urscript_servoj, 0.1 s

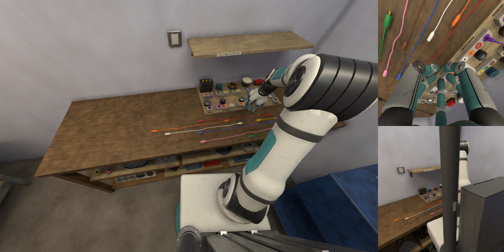R joints 27 18 106 12 44 -25, 577 -221 139, 26 2 -97, 95 -17 25, 23, tips 0 -20 146, 19 -6 147, 11 16 147, -12 16 147, -18 -6 147. Torso joints 587. Base. Camera 14 184 723, 58 -2 -81, -3 -100 0
servoj([0.4679, 0.3215, 1.8446, 0.2040, 0.7600, -0.4337])
rq_move(218)
set_thumb([0.000, -0.020, 0.146])
set_index([0.019, -0.006, 0.147])
set_middle([0.011, 0.016, 0.147])
set_ring([-0.012, 0.016, 0.147])
set_little([-0.018, -0.006, 0.147])
set_torso([0.587])
set_base([0.000, 0.000, 0.0000])

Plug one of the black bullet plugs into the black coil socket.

servoj([0.5377, 0.3887, 1.7413, 0.1279, 0.8574, -0.3774])
rq_move(217)
set_middle([0.012, 0.016, 0.146])
set_ring([-0.011, 0.016, 0.146])
set_base([0.000, 0.000, -0.0002])
